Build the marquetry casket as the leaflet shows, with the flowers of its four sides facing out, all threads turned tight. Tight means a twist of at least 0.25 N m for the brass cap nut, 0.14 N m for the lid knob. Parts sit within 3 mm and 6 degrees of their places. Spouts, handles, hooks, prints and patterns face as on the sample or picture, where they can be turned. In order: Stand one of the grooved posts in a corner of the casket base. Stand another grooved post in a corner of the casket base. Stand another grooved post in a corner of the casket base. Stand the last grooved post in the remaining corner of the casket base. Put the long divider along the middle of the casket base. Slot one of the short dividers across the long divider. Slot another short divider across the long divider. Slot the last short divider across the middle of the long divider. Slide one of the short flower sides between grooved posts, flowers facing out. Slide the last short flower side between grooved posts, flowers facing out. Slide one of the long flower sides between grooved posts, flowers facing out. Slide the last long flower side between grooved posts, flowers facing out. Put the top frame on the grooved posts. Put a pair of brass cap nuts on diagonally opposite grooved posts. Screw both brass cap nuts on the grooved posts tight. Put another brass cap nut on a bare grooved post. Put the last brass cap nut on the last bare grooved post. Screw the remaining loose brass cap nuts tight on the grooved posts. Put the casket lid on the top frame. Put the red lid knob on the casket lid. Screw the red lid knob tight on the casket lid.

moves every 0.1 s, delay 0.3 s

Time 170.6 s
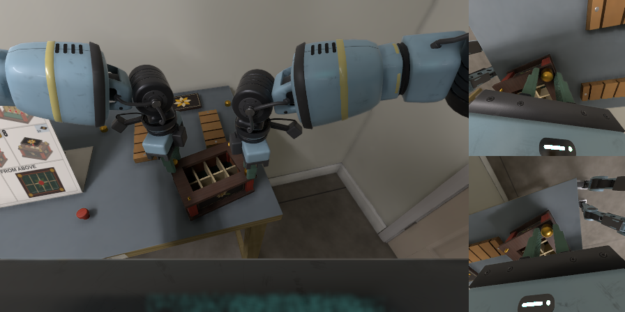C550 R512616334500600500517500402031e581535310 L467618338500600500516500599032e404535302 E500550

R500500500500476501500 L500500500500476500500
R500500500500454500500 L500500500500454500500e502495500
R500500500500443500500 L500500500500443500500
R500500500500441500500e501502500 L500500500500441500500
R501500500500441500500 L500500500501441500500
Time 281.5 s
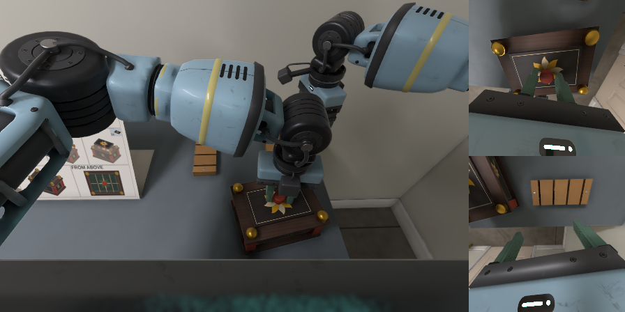C550 R550601357500600500477500597100e605542302 L529613311500600500599500510034e453542311 E500550

L500500500500441500500
L500500500500441500500e501493499
L500500501501441500500
L500499500501441500500
L500500500500440500500
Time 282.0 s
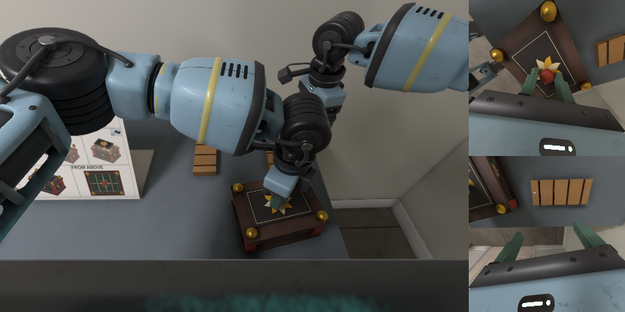C550 R550601357500600500477500597100e605542302 L529614311500600500536500593034e454540310 E500550

L500500500501440499500
L500500500501441499500
L500499500500441500500
L500499500500441500500
L500500500501441500500
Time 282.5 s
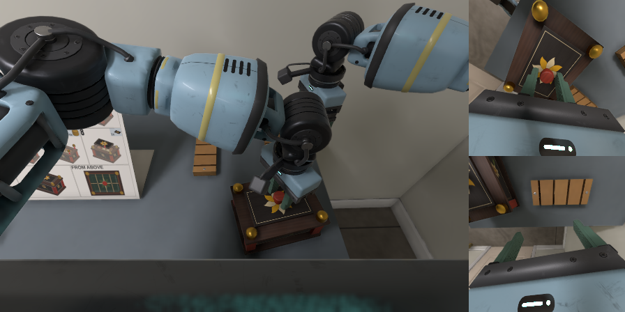C550 R550601358500600500477500597100e605542302 L529614311500600500433500574034e454537310 E500550

L500500500501441500500e503491498
L500500500500441500500
L500500500500441499500
L500500500500441499500
L500499500500445500488
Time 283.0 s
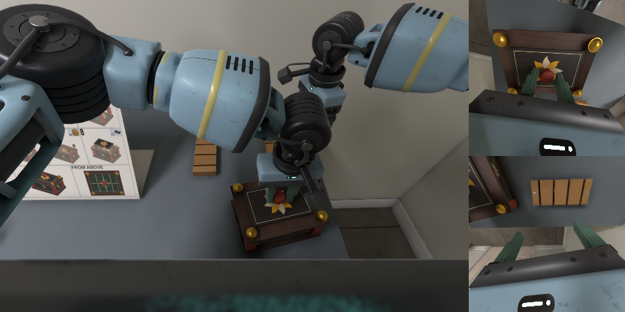C550 R550601358500600500477500597100e605541302 L529613311500600500403500474034e455534309 E500550

L500500500500465500500
hold
L500500500500498500500
L500500500500504500500
L500500500500525500500
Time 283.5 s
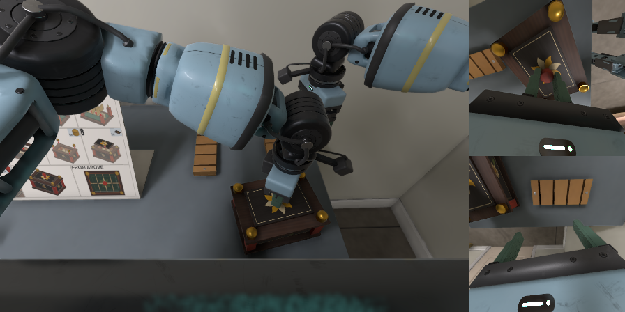C550 R550601358500600500477500597100e604542302 L529613311500600500457500410025e456531309 E500550

L500501500500547500500
L500501500500557500500
L500501500500559501500e499505501
L500501500500559501500
L500501500500559500500
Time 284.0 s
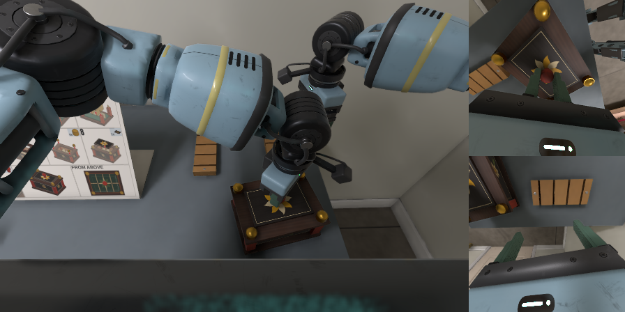C550 R550601358500600500477500597100e605542302 L529613311500600500421500439025e455534310 E500550

L500501500499559500500
L500501500499559501500
L500501500500559501500
L500501500500559500500
L499501500499559500500
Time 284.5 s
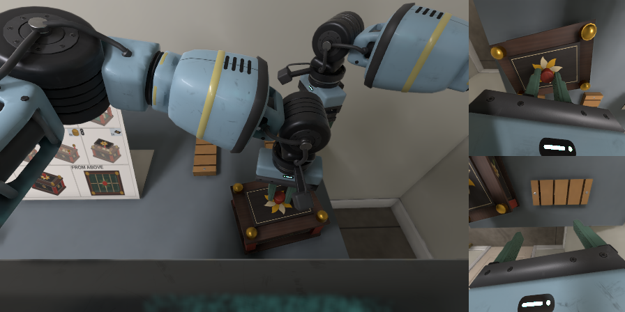C550 R550601358500600500477500597100e605542302 L529613311500600500409500542025e454537310 E500550

L499501500500559501500e500502500
L500501500500559501500
L500501500499560501500
L500501500499560500500
L500501500499559500500
